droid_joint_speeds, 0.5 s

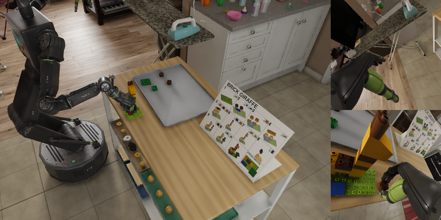R joints -41 33 54 119 39 -70 21, 234 -579 70, 0 -2 -100, 76 -65 2, 24, tips 15 28 124, 24 66 125, 7 67 125, -10 43 56, -22 41 51. L joints 74 59 -42 122 69 -102 50, 443 259 335, 0 0 -100, -100 0 0, 96, tips 15 12 123, 21 -106 124, 4 -106 125, -13 -107 122, -28 -104 102. Torso joints 442. Base. Camera -293 -1510 1070, 47 56 -69, 76 -65 0

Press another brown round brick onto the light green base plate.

[0.00, -0.10, -0.12, 0.00, -0.08, 0.12, -0.04, 0.90, 0.000, 0.000, 0.000, 0.000, 0.000, 0.000, 0.000, 0.000, 0.000, 0.000, 0.000, 0.000, 0.000, 0.000, 0.000, 0.00, 0.00, 0.00, 0.00, 0.00, 0.00, 0.00, 0.00, 0.000, 0.000, 0.000, 0.000, 0.000, 0.000, 0.000, 0.000, 0.000, 0.000, 0.000, 0.000, 0.000, 0.000, 0.000, 0.000, 0.000, 0.000, 0.000]
